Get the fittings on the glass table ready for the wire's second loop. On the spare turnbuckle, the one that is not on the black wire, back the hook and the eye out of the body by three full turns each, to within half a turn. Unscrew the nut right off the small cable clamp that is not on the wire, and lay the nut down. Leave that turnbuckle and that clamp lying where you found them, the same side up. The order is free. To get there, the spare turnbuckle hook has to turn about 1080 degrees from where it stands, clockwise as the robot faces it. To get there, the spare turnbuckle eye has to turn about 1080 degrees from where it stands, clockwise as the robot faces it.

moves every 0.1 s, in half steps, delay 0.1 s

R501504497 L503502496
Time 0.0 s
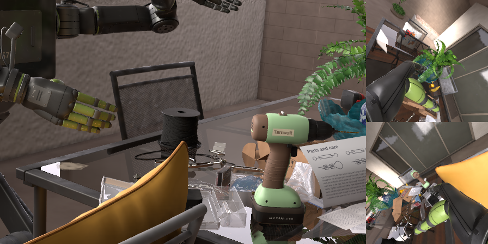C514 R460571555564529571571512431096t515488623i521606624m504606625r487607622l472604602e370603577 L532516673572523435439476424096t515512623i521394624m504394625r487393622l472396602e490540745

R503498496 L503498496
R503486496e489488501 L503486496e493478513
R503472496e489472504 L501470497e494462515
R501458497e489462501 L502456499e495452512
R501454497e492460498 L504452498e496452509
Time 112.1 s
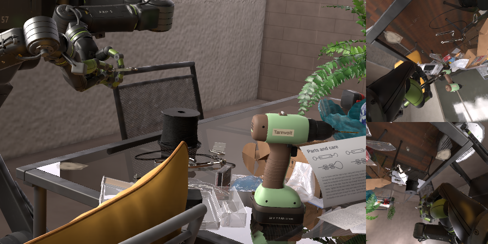C514 R461562601567493574474591531000t515541624i518552626m506543567r490540559l479539554e367567566 L469563610581497442505401512000t517464606i519447609m506455562r490457556l478459551e487535684

R505504497497498495500
R505504497489496483500m500501497r500501498
R507504496475490463500
R507504496459486442500t503513496l500501499
R509504495449482428500m500501499r499501499
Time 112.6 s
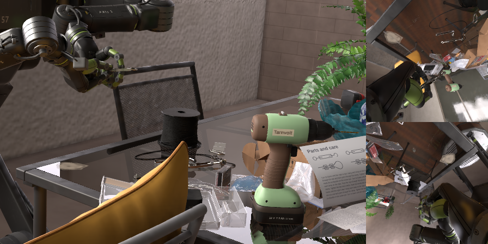C514 R461562601561491579492598518000t515541624i518552626m506544563r490541557l479540552e365569566 L469563610581497442505401512000t517464606i519447608m506455562r490457556l478459551e487535684

R509502495445480420500
R509502495443480417500
R509500495442480418500
R509498495442480418500
R507498496443480417500
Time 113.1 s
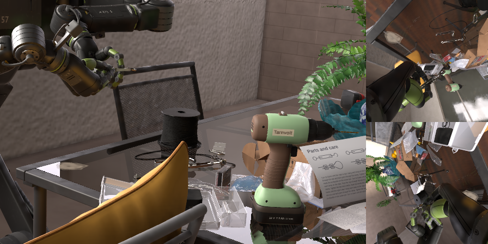C514 R462561600538498592563574475000t515542625i518552626m506545562r490542556l478541551e359576571 L469563610581497442505401512000t518464606i519447608m506455562r490457556l478459551e487535684

R508500498443480417500
R508500498442480418500
R506498499442480418500
R504498500442480418500t504512496r500501499l500501500
R502500499442480418500
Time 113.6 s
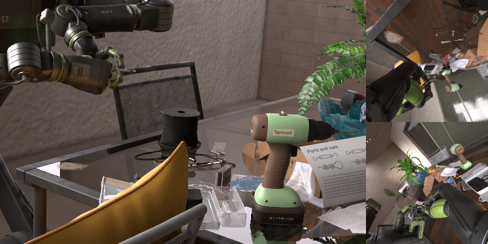C514 R462561600528524593596491473000t515542625i518552626m506545562r490542556l478541551e361583580 L469563610581497442505401512000t518464607i519447608m506455562r490457556l478459551e487535684

R502500499442480418500
R503500501443480417500
R501500502445480420500t503511496i500491496
R501500502453484435500t503512496i501490496
R503502501466490455500t502511496i500491496
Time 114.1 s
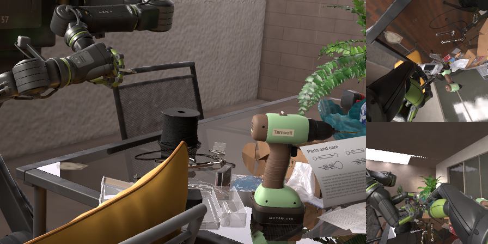C514 R462560600539544581562423513000t516541625i517552626m506545562r490543556l478542551e371586586 L469563610581497442505401512000t518464607i519447608m506455562r490457556l478459551e487535684

R502504499481494474500t502510496i501492497
Rt500506498i500496499m500500501r500500501
R504504498m500499502r500499502l501499501
Rm500499503r500499503l501499502
Ri501494498m500499503
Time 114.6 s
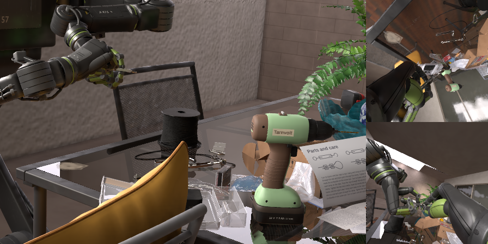C514 R462560600544547577548415524000t516541625i516553626m506545564r490542557l478541552e373585586 L469563610581497442505401512000t519464607i519447608m506455562r490457556l478459551e487535684

hold
hold
R504506498
hold
hold
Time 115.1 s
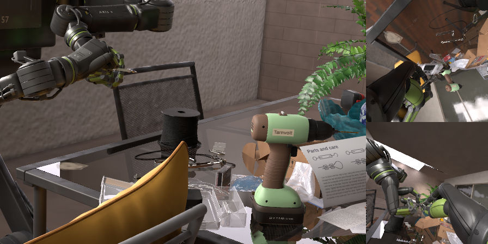C514 R462560600544547577548416524000t516541625i517553626m506544566r490542559l479541553e373585587 L469563610581497442505401512000t518464607i519447608m506455562r490457556l478459551e487535684

hold
Rt500503499i500497499
Rt501500500i500499500
Rt500498500i500502500
Rt500496500i499504500
Rt500490499i499511499m500500502r500500502l500500501
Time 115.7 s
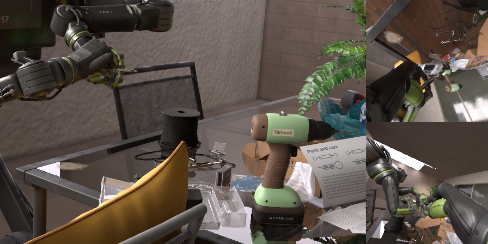C514 R462561600544547577548416524000t516538625i516553626m506544566r490542559l479541553e373585586 L469563610581497442505401512000t518464607i519447608m506455562r490457556l478459551e487535684

Rt499487499i498520499m500499505l500499504
Rt499490499i498521497m500500506
Rt499496500i499509499m500500505r500500502l500500503
Ri500498500r500500502l500500502
Ri501494501m500500502
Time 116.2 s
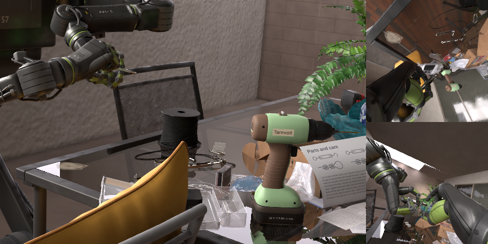C514 R462561600544547577548416524017t515526624i514573624m507544573r490542561l478540557e373585586 L469563610581497442505401512000t519464607i519447608m506455562r490457556l478459551e487535684

Rt500501500i500495501r500500502
Rr500500502l501500501 Lt500490495i503512491
hold
hold
Rr500499501l500499501
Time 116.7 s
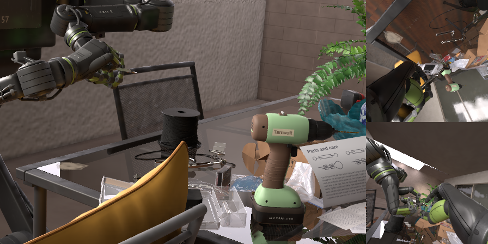C514 R462561600544547577548416524013t515527624i515567626m507543574r490542564l479540559e373585587 L469563610581497442505401512000t519464607i519447608m506455562r490457556l478459551e487535684

R502502495
R498502488504502507500r500499501
R492500477511504517500r500499501
R491500475525508534500
R494502481541514558500
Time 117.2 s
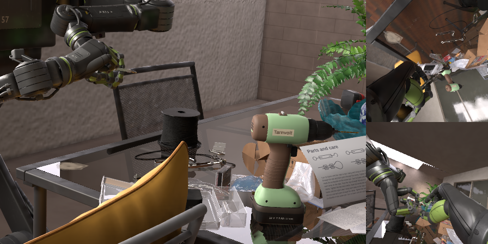C514 R460560597541546579556419518013t515527624i515567626m507544574r490540566l478539560e369585585 L469563610581497442505401512000t519464607i519447608m506455562r490457556l478459551e487535684

R499504485551518572500
R500506488556520579500
R501508493558520582500
R501508493558520582500
R501508493558520582500
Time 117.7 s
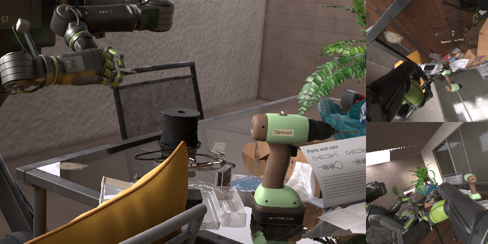C514 R458560595529528592595477477013t515527624i515567626m507544574r490540566l478539560e357582577 L469563610581497442505401512000t519464607i519447608m506455562r490457556l478459551e487535684

R502508495558520582500
R501508497558522585500
R499508498558522585500
R499508498558520582500
R500508500558520582500
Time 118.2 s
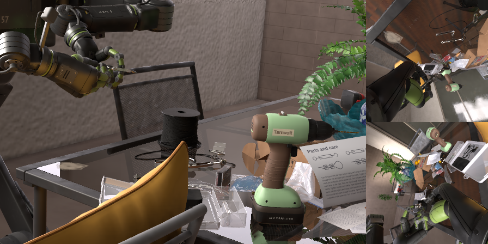C514 R457560594536502593572563471013t515527624i515567626m507544574r490540566l478539560e354572567 L469563610581497442505401512000t519464607i519447608m506455562r490457556l478459551e487535684

R500506500558520585500
R498504501558520585500
R498502501556520581500
R499502503554520578500
R501502502547516565500
